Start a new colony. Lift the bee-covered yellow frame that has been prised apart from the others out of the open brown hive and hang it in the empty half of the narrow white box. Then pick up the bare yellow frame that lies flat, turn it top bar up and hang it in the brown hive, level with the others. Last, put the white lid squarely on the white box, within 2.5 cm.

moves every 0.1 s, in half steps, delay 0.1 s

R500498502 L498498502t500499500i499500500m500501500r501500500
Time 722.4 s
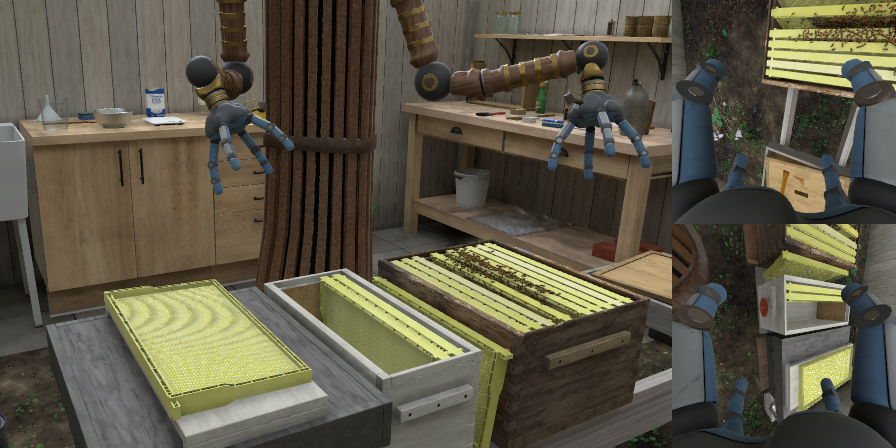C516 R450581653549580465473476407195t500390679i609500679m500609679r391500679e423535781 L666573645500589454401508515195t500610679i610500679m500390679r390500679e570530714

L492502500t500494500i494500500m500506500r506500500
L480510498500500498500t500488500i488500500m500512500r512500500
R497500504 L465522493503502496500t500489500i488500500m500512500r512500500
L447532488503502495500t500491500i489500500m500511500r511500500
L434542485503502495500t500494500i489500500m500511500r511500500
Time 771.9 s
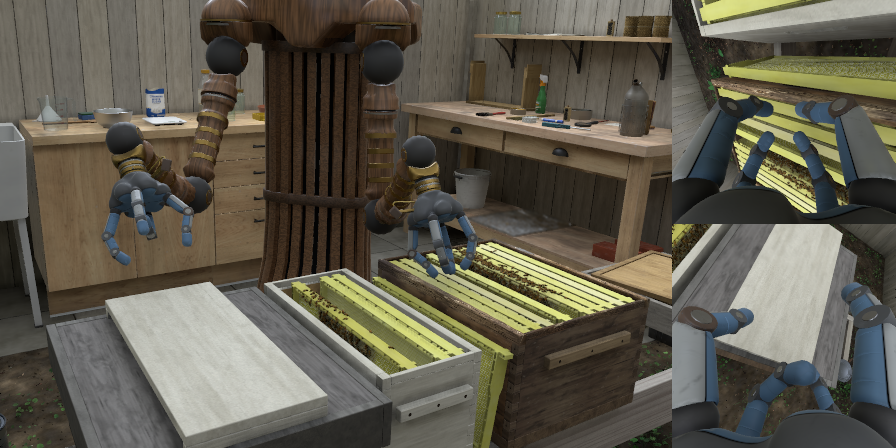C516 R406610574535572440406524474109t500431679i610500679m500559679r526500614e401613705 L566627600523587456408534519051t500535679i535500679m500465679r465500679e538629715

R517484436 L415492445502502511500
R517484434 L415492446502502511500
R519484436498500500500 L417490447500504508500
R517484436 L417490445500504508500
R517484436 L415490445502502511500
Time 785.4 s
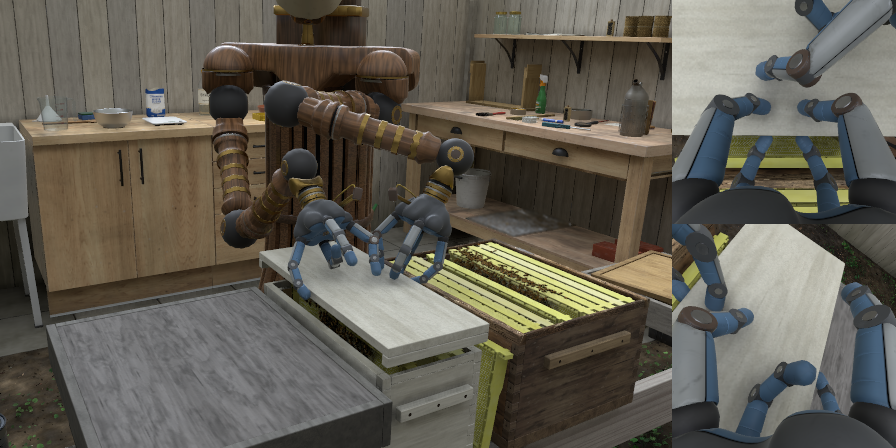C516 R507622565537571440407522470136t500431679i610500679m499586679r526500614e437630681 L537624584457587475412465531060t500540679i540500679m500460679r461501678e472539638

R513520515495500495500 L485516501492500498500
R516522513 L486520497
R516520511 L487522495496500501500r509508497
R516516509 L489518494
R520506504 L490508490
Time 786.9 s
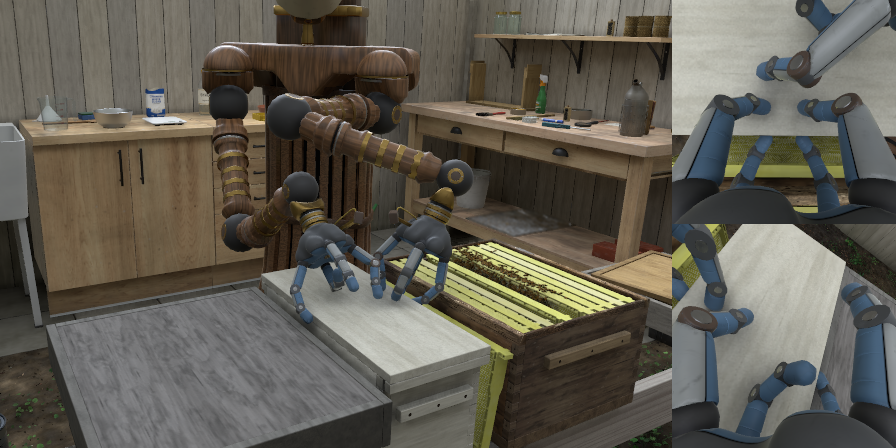C516 R508634564537571440407523470136t500431679i610500679m500586679r526500614e437635686 L538636583458587476411466530059t500540679i540500679m501461678r461501678e474546636

L483502495
Lm506507498r507506499
Lm505507498r506506499
R513496509 Lm505506498
R505496505 Lm504506498r505506499
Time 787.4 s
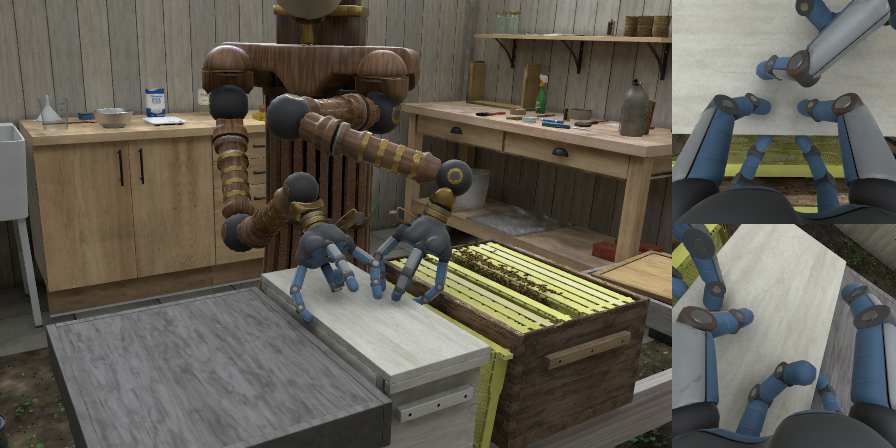C516 R508634564537571440407523470135t500431679i610500679m501586679r526500614e437635686 L538636583458588475411466530059t500540679i540500679m502461678r462501678e474547636

R500496502 Lr505505500
R494496499 Lm504506499
R491496496 L485502495m503505499r504505500
R489496494 L490502498r504505500
R487496493 L496502501m503505499
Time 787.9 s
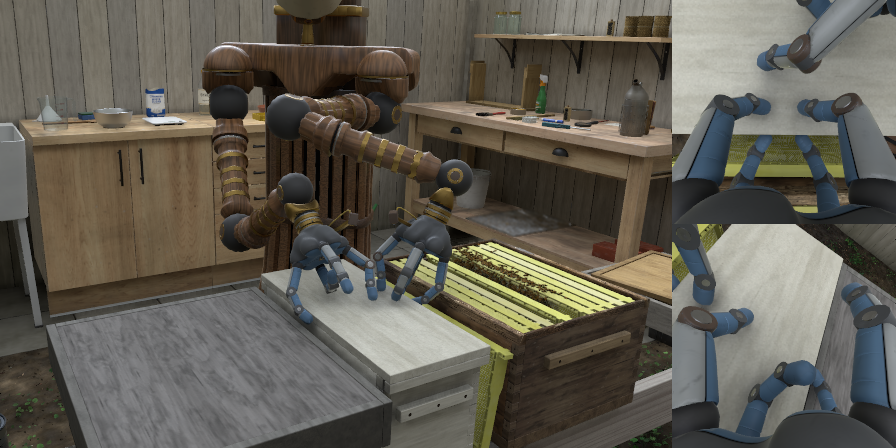C516 R505635562537571440408523470122t500431679i610500679m498573680r526500614e436635685 L538636583458587475411466530059t500540679i540500679m502461678r462501678e474547636

R487494493m498481498 L499502504m502505499r503504500
R485492493m498485498 L503500505m501503499r501503500
R483488493m497488498 L507494507m499502500r500502501
R481478492m497490498 L510482510r499501501
R483456495 L511460508m499501500r499500501
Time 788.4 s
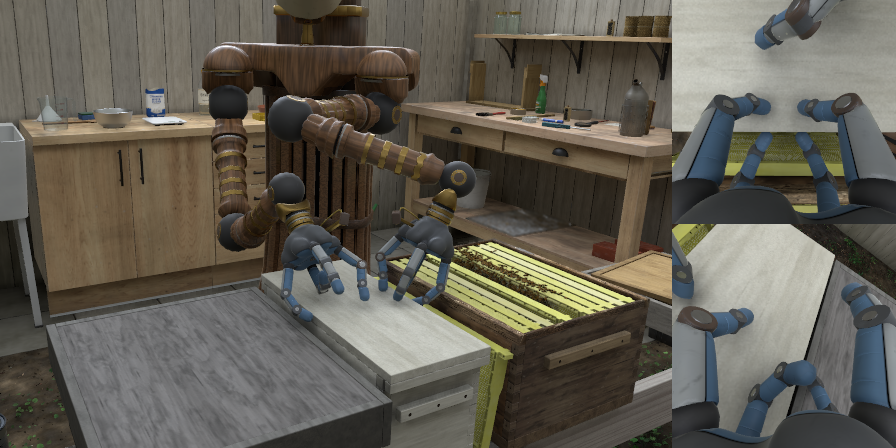C516 R500633560538571441408524470103t500431679i610500679m495553678r526500614e434634684 L540636584457587475412465531056t500540679i540500679m503464678r463504679e475547635

R486446497 L509450508m498497500r498497500
R491454496 L505460507m498496501r497496500e506476499
R494472499 L504474503
R496486499 L500488502m499498500
Lm499499500
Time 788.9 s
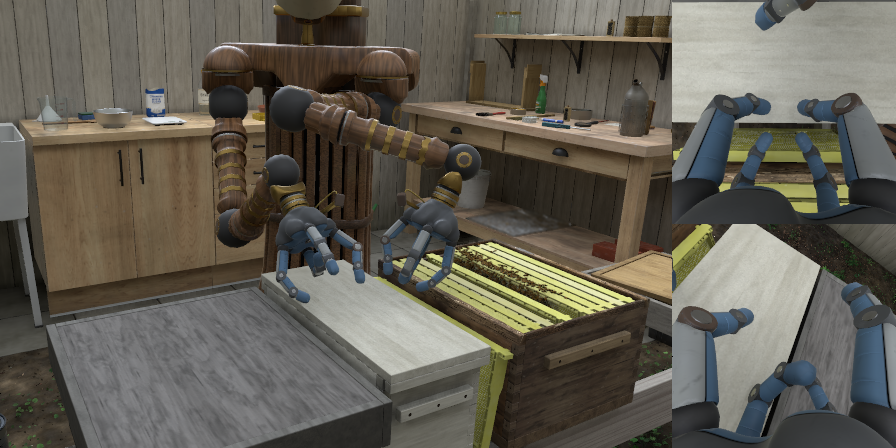C516 R498623558538571440408524470099t500431679i610500679m493549677r526500614e434630680 L542627585457586474411465531059t500540679i540500679m501461679r461501679e476541635

L500498502
hold
hold
hold
hold
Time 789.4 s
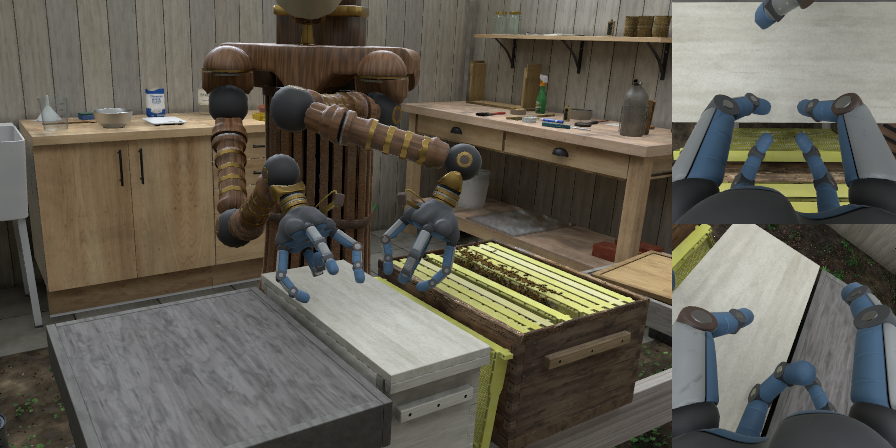C516 R498623558538571440408524470099t500431679i610500679m493549677r526500614e434629680 L542627585457586474412465531059t500540679i540500679m500461679r460500679e476541635

R498498500
hold
hold
R499498504
R499496504t500501500i478500503m507519502r490500519 L497496504t500502500i502500500m500497500r498500500
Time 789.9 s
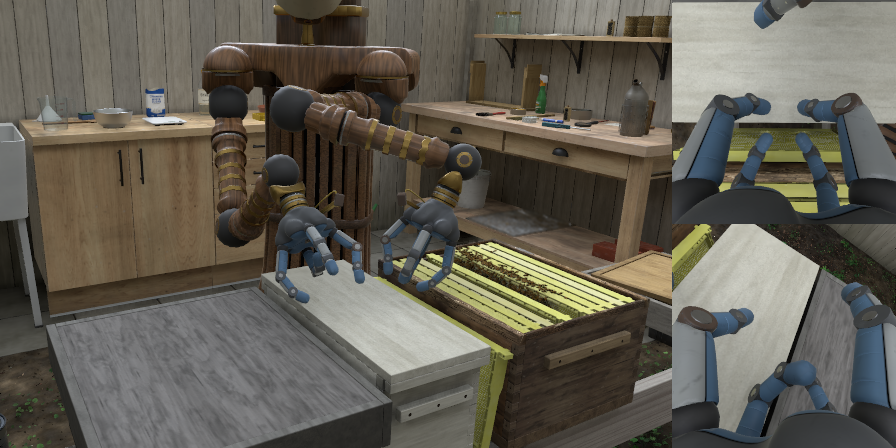C516 R498623558538571440408524470099t500431679i610500679m493549677r526500614e434629680 L542627585457586474412465531059t500540679i540500679m500461679r460500679e476541635

R490488508t500495500i464500500m507525502r447500556 L498488510t500508500i508500500m500492500r492500500
R479478514i468500499r406500562 L499476516t500513500i513500500m500487500r487500500
R465464522r414500545 L499460526t500516500i517500500m500483500r483500500e500450508
R454450528r441500517 L499448536t500517500i518500500m500481500r481500500e506428511
R442436533r473500502 L499434545t500518500i519500500m500481500r481500500e499438516
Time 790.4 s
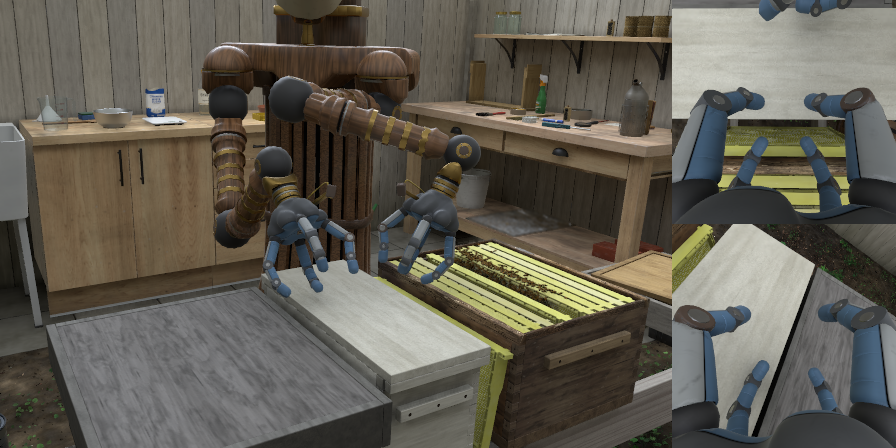C516 R492618561538571440408524470128t500426679i575500679m500573679r443500678e432630680 L542621589457586474412465531088t500555679i553500679m500447679r447500679e475536637

R433432538m500501500 L498428551t500518500i519500500m500482500r481500500e490454520
R431430539 L496424552t500512500m500487500e488460522
R433430540 L498424553e489460522
R440434535 L499432547e494464519
R447444530r499500500 L499444538e495470517
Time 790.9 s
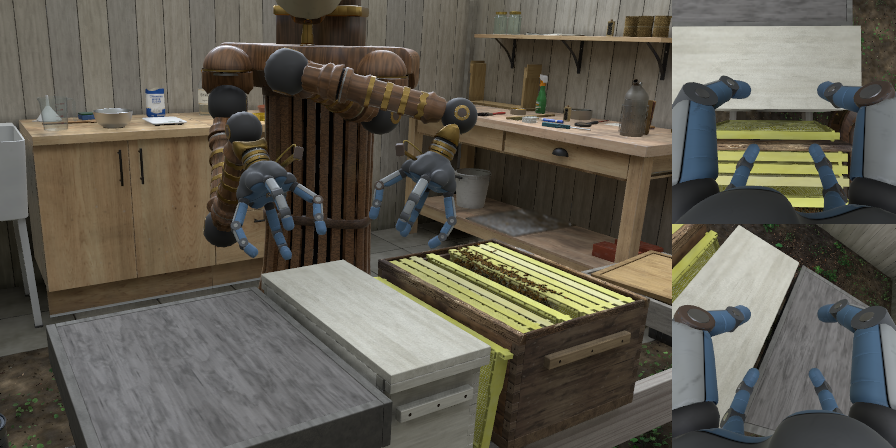C516 R475600571538570440408524470129t500426679i575500679m500574679r426500679e426629678 L541602603457586473411465531129t500574679i574500679m500426679r426500679e473521643

R461458523 L499460528
R475470515 L498472520
R486484507 L500486512
L499494506
hold
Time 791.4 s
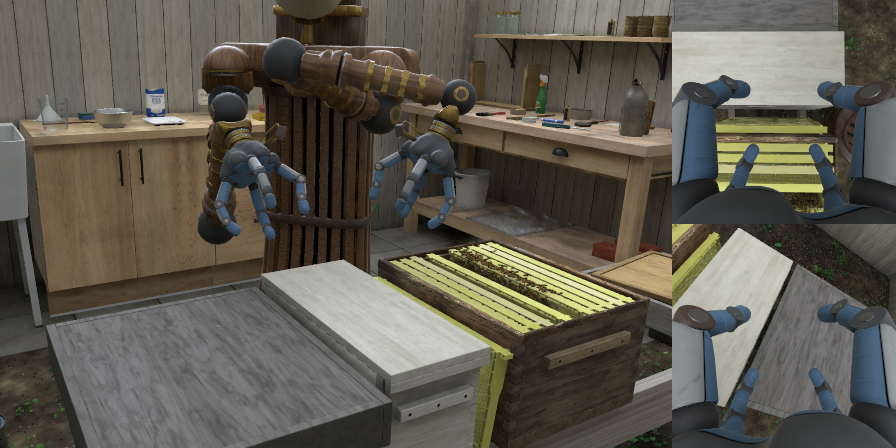C516 R467592575538571440408524470129t500426679i575500679m500574679r426500679e422626676 L541594608457586474411465531129t500574679i575500679m500425679r425500679e471515646

hold
R499498504 L500498502
hold
hold
hold
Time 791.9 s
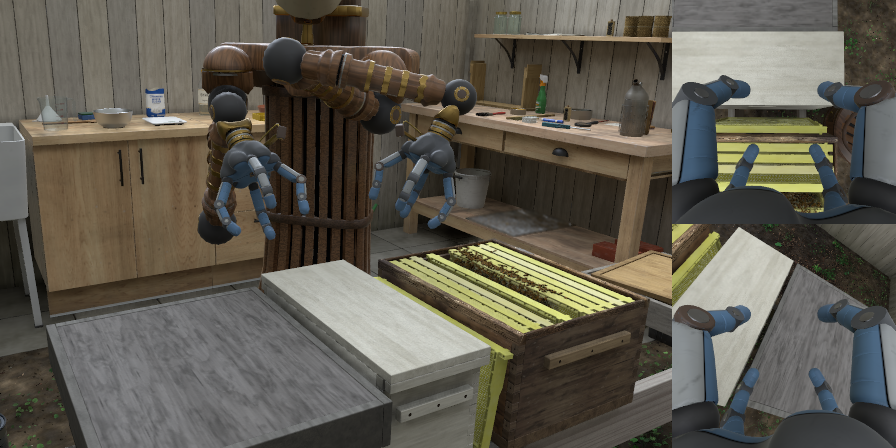C516 R467592575538571440408524470129t500426679i575500679m500574679r426500679e422626675 L541594608457586474412465531129t500574679i575500679m500425679r425500679e471515646

hold
hold
hold
hold
hold
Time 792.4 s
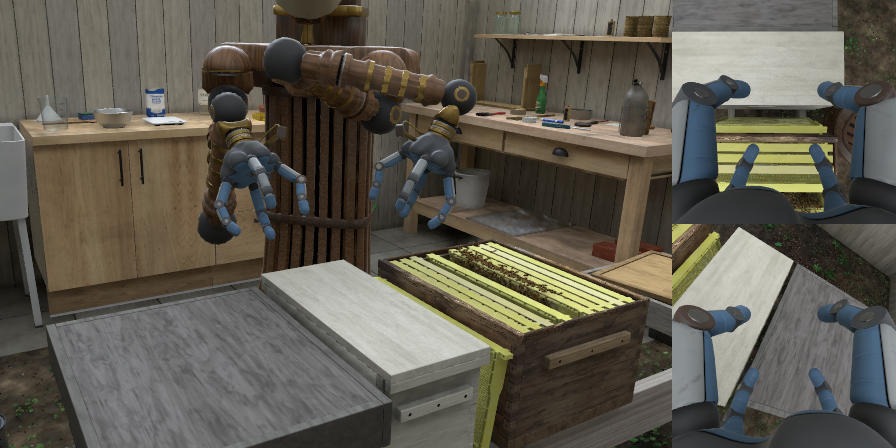C516 R467592575538571440408524470129t500426679i575500679m500574679r426500679e422626675 L541594608457586474412465531129t500574679i575500679m500425679r425500679e471515646

hold
hold
hold
hold
hold
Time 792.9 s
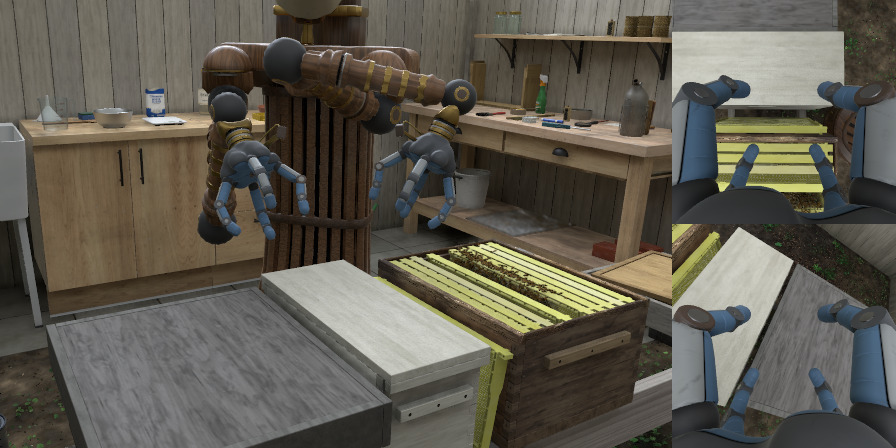C516 R467592575538571440408524470129t500426679i575500679m500574679r426500679e422626675 L541594608457586474412465531129t500574679i575500679m500425679r425500679e471515646

done
